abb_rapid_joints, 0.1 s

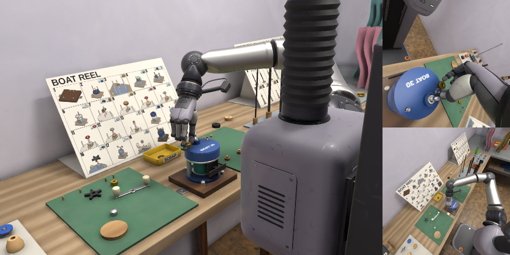R joints 126 54 61 108 -36 -72 -72, 396 -92 111, 0 -1 -100, -38 92 -1, 14, tips 13 21 104, 13 57 105, 6 37 62, -8 33 55. Torso joints 598. Base. Camera -158 409 429, 69 -64 -35, -69 -72 -5
MoveAbsJ [126.0,54.2,61.3,107.8,-35.8,-71.8,-71.8], vmax, fine, tool0;
g_MoveTo 13.5;
Set_thumb [13.0,21.1,104.3];
Set_index [12.8,57.4,105.4];
Set_middle [5.6,37.0,62.3];
Set_ring [-8.4,33.4,55.1];
Set_torso [597.7];
Set_base [0.0,0.0,0.0];

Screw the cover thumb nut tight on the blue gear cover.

MoveAbsJ [118.3,44.6,67.7,97.7,-33.9,-90.5,-97.4], vmax, fine, tool0;
g_MoveTo 13.4;
Set_thumb [13.5,21.5,104.4];
Set_index [12.8,57.3,105.4];
Set_middle [5.6,36.5,62.2];
Set_ring [-8.4,33.8,54.7];
Set_base [0.0,-0.1,0.0];
